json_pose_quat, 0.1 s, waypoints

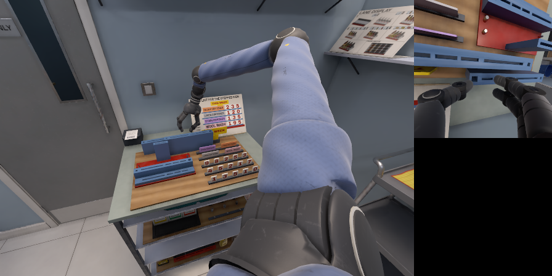R 763 -687 1000, 18 30 -94, 48 80 35, 42, tips 0 -32 176, 15 32 178, -15 32 178. Base. Head -51 33. Camera 110 -80 1516, 52 -65 -56, -78 -62 0
{"arm": {"position": [0.763, -0.687, 1.000], "rotation": [0.048, 0.263, 0.949, 0.169], "gripper": 0.042, "thumb": [0.000, -0.032, 0.176], "index": [0.015, 0.032, 0.178], "middle": [-0.015, 0.032, 0.178]}, "base": [0.000, 0.000, 0.000], "head": [-0.897, 0.582]}

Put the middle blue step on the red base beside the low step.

{"arm": {"position": [0.787, -0.655, 1.019], "rotation": [0.012, 0.102, 0.985, 0.136], "gripper": 0.043, "thumb": [0.000, -0.033, 0.176]}, "head": [-0.892, 0.582]}
